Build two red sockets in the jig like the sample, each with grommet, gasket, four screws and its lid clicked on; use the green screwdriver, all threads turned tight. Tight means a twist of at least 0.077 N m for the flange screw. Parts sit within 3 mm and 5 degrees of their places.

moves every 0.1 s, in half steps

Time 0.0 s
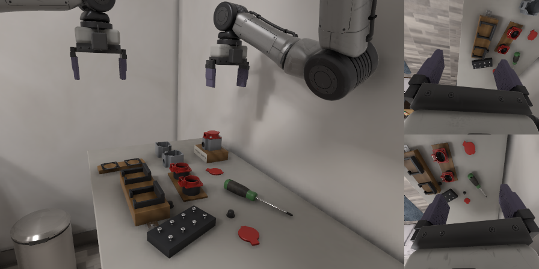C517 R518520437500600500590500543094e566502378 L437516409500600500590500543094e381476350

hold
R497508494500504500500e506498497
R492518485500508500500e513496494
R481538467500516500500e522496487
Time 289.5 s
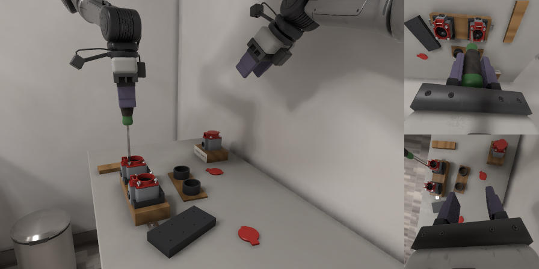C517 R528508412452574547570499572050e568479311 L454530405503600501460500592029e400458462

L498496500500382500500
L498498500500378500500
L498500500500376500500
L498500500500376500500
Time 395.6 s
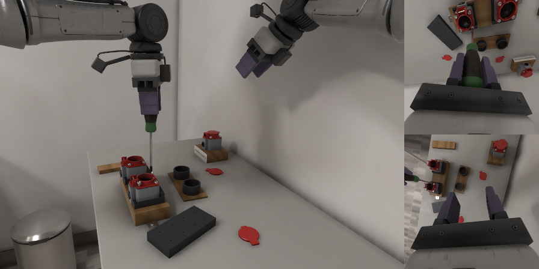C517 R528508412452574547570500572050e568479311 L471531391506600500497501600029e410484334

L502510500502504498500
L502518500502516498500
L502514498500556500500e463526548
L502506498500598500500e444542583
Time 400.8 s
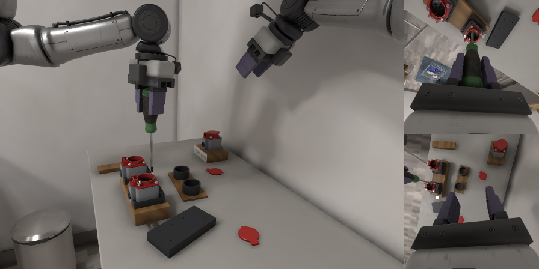C517 R528508412452574547570500572050e568479311 L471532390497600494587500450029e391497386

L504498497502376500500e508496394
L504498499500376500500
L504500501500378500500
L504500501500376500500
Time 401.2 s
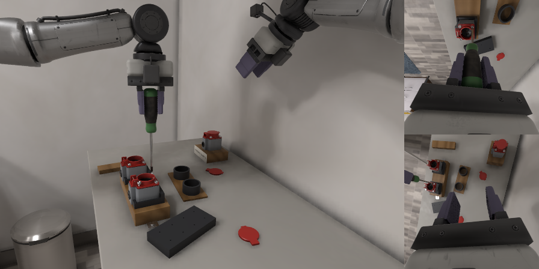C517 R528508412452574547570500572050e568479311 L471532390502600493593500536029e395495363

L504498501502376500500e540468389
L504498501502378500500
L505500503502378500500e559456398
L504500501502384500500
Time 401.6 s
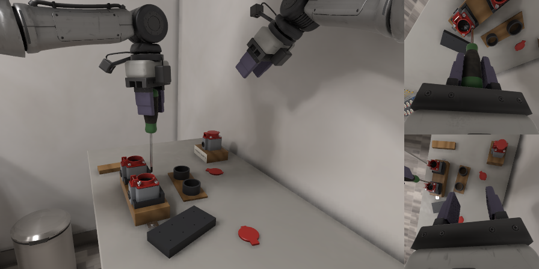C517 R528508412452574547570500572050e568479311 L471532391506600498530500595029e405487340

L502498502502426500500
L502498502500472500500
hold
hold
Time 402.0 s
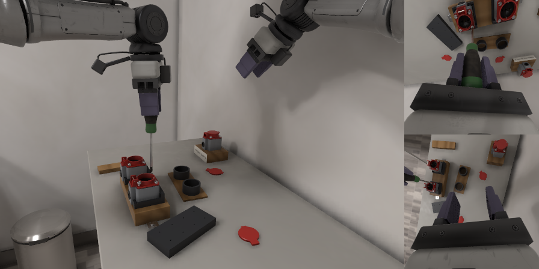C517 R528508412452574547570499572050e568479311 L472532391506600500497500600029e412483332

L502508500500506498500
L502514500500516498500e483512519
L502512500502556500500e459530549
L502504500502598500500e442542582
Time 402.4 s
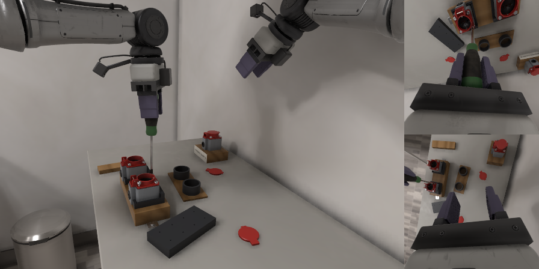C517 R528508412452574547570500572050e568479311 L472533391507600499506500600029e408485337

L500504498500620498500
L498504498500626498500e440540610
L500504498502626498500
L500504498502626498500
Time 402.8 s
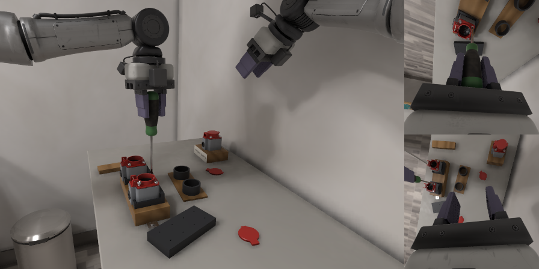C517 R528508412452574547570499572050e568479311 L471533390503600494585501552029e396494359

L498504500502624498500e469518618
L498504500502626498500
L498504502500626498500
L498504502502626498500
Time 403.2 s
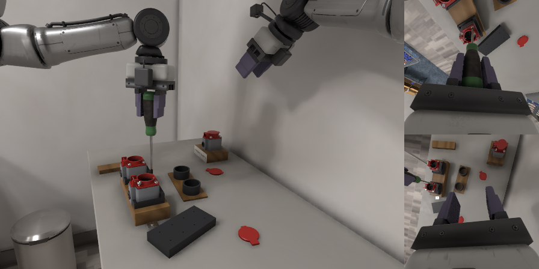C517 R528508412452574547570499572050e568479311 L471533390497600493594500466029e392497382

L500504502502626498500e501494613
L500504502502626498500
L500504502502626498500
L500504502502626498500
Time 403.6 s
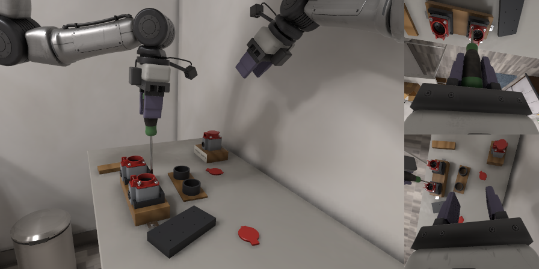C517 R528508412452574547570499572050e568479311 L470533391493600497532500405029e393495404

L501504504500624498500
L503504504500626498500
L502504502502626498500e534468594
L502504502502626498500
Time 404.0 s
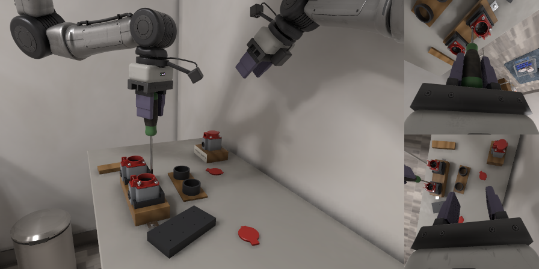C517 R528508412452574547570499572050e568479311 L470533391493600502456499410029e399490423

L504504501500626498500
L504504501500626498500
L504504499502626498500
L504504499502626498500
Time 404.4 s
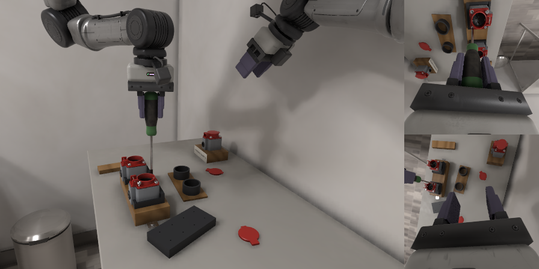C517 R528508412452574547570499572050e568479311 L471533392498600506402499478029e408481440

L504504499502626498500
L504504499500624498500
L504504497502626498500
L504504497502626498500
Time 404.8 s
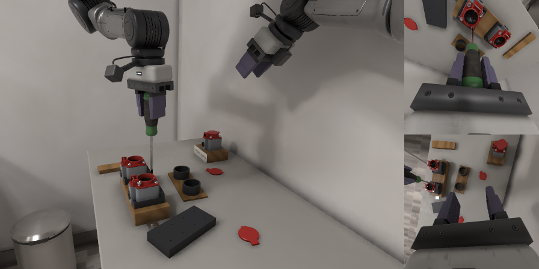C517 R528508412452574547570499572050e568479311 L472533391505600504430500571029e421469452

L504504497502626498500
L502504498502616498500
L502498498502572498500e547462515
L502490500502516500500e494502501
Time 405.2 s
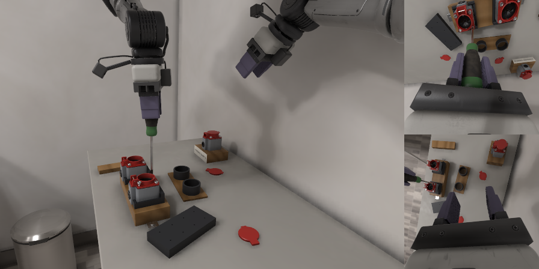C517 R528508412453574547570499572050e568479311 L472533391507600500497501600029e435457459

L500488500502452500500e441544483
L498490500500404498500e418564468
L496496501500380500500e418570456
L498498502500376500500
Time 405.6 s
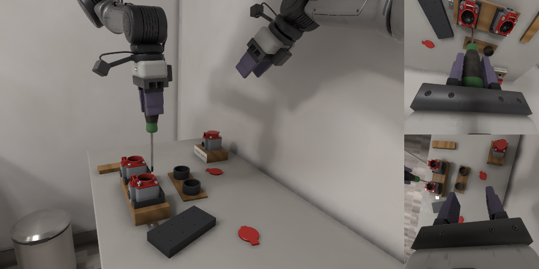C517 R528508412452574547570500572050e568479311 L472531391506600504444500583029e421468453

L498500502500376500500
L496502503500376500500
L496502501502378500500e455544444
L498500500502382500500
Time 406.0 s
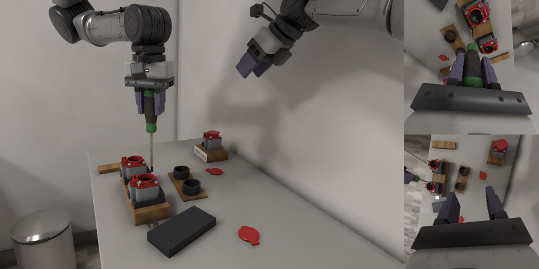C517 R528508412452574547570500572050e568479311 L471532392500600507400500508029e409480441

L498498500500382500500
L496500499500378500500
L497502496500378500500
L499502496500378500500
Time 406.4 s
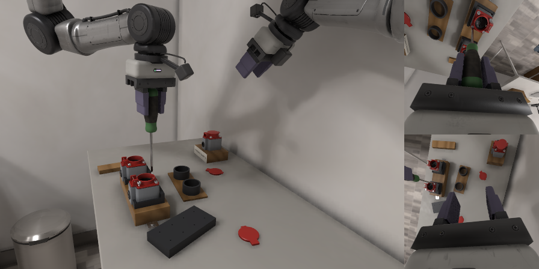C517 R528508412452574547570500572050e568479311 L471532391495600505430500429029e400488426

L499500496500376500500
L499500496502376500500
L499500496502378500500
L502500498500378500500
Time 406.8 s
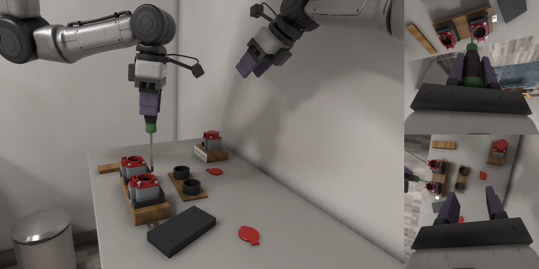C517 R528508412452574547570500572050e568479311 L470532391493600500501500400029e394494406

L502498498500376500500e486514407
L502500498500376500500
L504500497502378500500
L504500497502378500500
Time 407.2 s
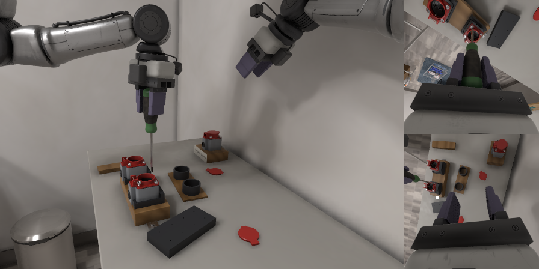C517 R528508412452574547570500572050e568479311 L471532390496600494585500448029e392497386

L506498497500376500500
L504500499500376500500
L504500499502376500500
L504500501502378500500
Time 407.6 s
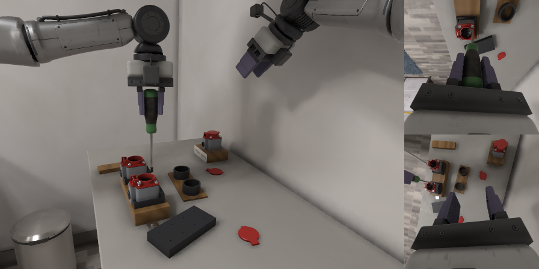C517 R528508412452574547570500572050e568479311 L471532390502600493594500535029e396494361

L504498501502378500500
L505498503502376500500
L504498501502378500500e559458406
L505498503500386500500e548464432
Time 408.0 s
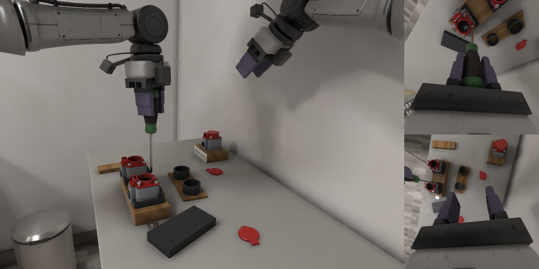C517 R528508412452574547570500572050e568479311 L471532390506600497532500595029e407486338

L503498504502422500500e527480466
L503498504502466500500
hold
hold
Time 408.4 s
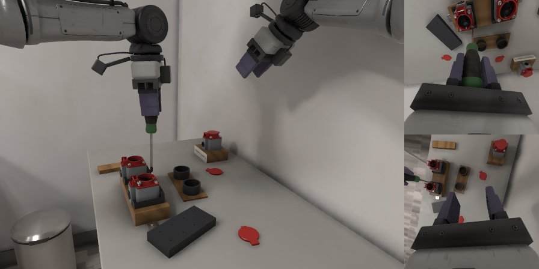C517 R528508412452574547570500572050e568479311 L472532391506600500497500600029e411483333

L502508500500504498500
L502516500498516498500
L502514498500556500500
L502504498500598498500e442540582
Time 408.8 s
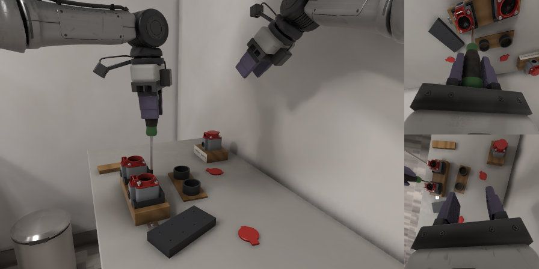C517 R528508412452574547570499572050e568479311 L472534391506600498514501599029e408486337

L500504498500620498500
L498504498500624498500e440540612
L500504498502626498500
L498504498502626498500
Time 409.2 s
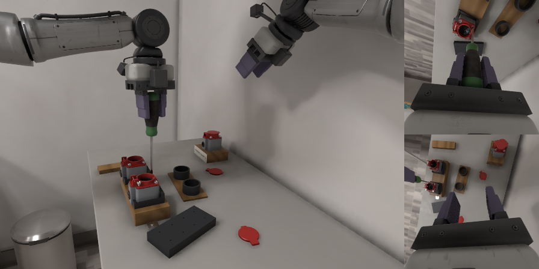C517 R528508412452574547570499572050e568479311 L472534390503600493585501553029e396494359

L498504500502626498500e469518618
L498504500502626498500
L498504502502626498500
L498504502502626498500e493500612
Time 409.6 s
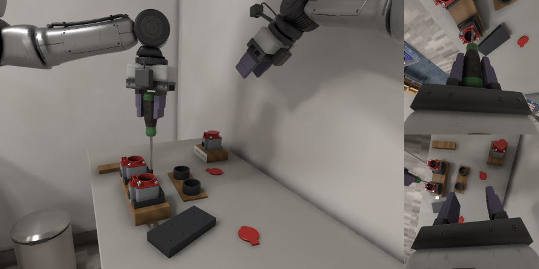C517 R528508412452574547570499572050e568479311 L471534390497600493594501467029e392497382

L498504502502626498500
L499504504500624498500
L501504504502624498500
L501504504502626498500e520480602
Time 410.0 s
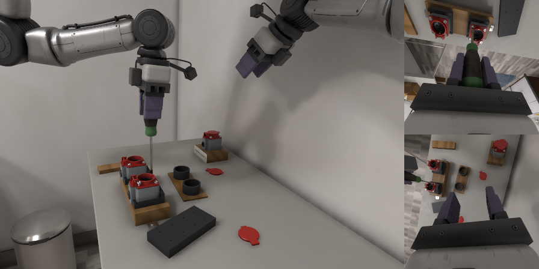C517 R528508412452574547570499572050e568479311 L470534391492600497533500406029e394495404

L501504504502626498500
L503504504500626498500
L503504504502626498500
L503504504502624498500
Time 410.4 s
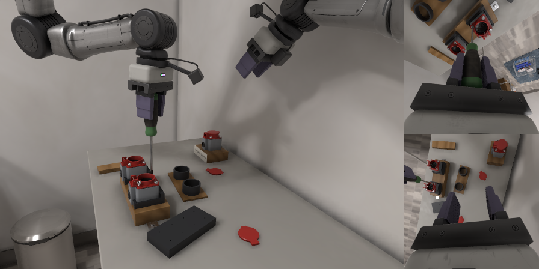C517 R528508412452574547570499572050e568479311 L471534391493600504447499415029e399490423

L505504503500624498500
L504504501500626498500e547456582
L504504501502626498500
L504504499502618498500
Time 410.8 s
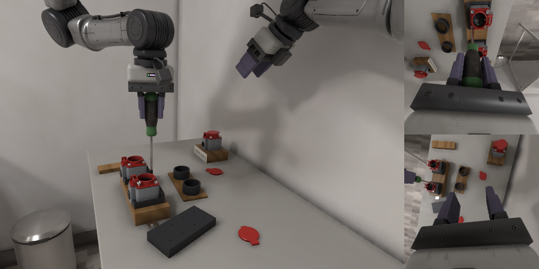C517 R528508412452574547570499572050e568479311 L471534392499600507401499488029e408481439

L502504500502576498500
L502504500500532498500
hold
hold
